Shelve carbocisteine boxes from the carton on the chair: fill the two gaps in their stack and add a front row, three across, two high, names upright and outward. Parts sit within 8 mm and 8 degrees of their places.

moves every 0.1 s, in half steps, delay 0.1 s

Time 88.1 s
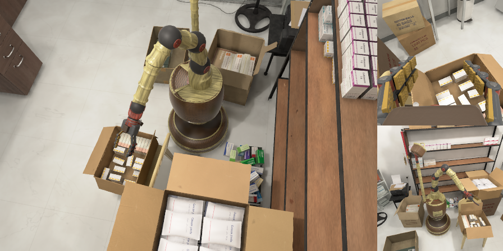C565 R385862380461563432418510556091e465742476

R466542504528492494500
R456560503528494499500
R448578503527494504500
R443596502523492502500
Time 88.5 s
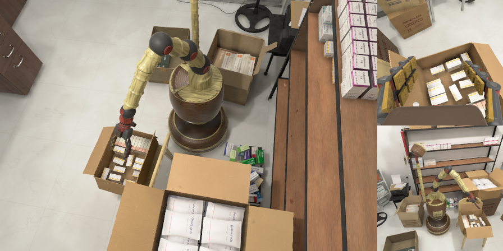C565 R376874380468576444415503553091e454744468

R442606500514488500500
R443612502511486497500
R445614503510484495500
R449616501507482496500
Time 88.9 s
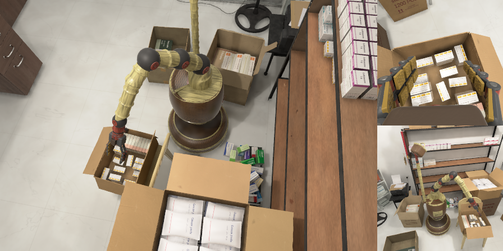C565 R365894380472582450412499547091e438758458

R453618503504480496500
R465620502504478496500
R472622504503480497500
R483620500503482500500
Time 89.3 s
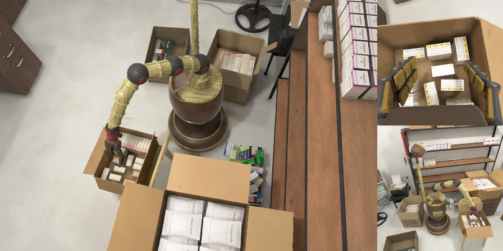C565 R354923380485586452405501532091e421779453

R492610500503486503500
R500582500
R503554500499498501500
R503522500
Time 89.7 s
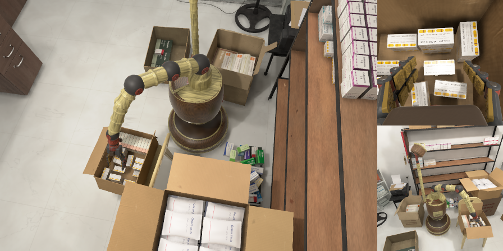C565 R352945380488587452403500524091e412798449

hold
hold
hold
hold
hold
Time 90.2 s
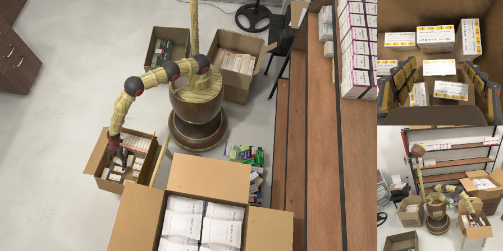C565 R352946380488587452403500524091e411801449

R504496501
R506496503
R506496503
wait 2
R504514501
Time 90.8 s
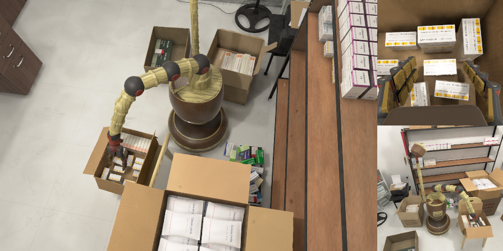C565 R353946380488587452403500524091e412801449

R504530501500502500500
R506544503
R501540501
R503536503
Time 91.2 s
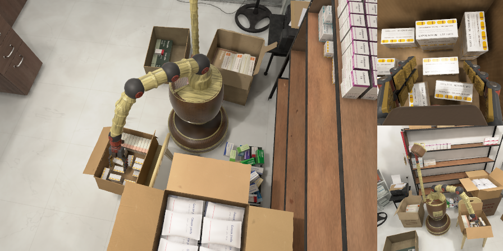C565 R353951380488587452403500525091e411806448

R501524501
R503512503
hold
R501496501
